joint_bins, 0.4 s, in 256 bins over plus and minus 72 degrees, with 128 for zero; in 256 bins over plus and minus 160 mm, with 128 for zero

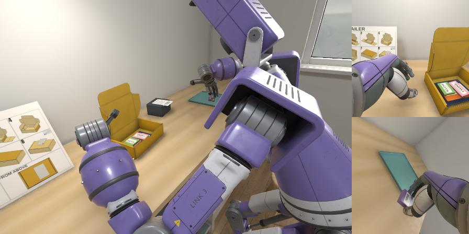R joints 113 83 -88 123 52 -115 103, 374 -462 103, -26 -16 -95, 27 -96 8, 35, tips 14 21 124, 21 71 125, 4 72 125, -13 66 121. L joints 56 45 -7 113 59 -69 41, 566 212 142, 16 -56 -81, -99 -9 -13, 32, tips 15 -23 124, 24 -70 125, 6 -70 125, -10 -40 66. Torso joints 357. Base. Camera 55 566 516, 44 -77 -45, -88 -48 -4

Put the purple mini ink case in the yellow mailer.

146 105 107 134 134 129 137 55 128 127 129 128 128 129 128 129 128 128 128 128 128 128 128 128 128 128 128 86 128 128 128 128 128 128 128 128 128 128 128 128 129 128 128 128
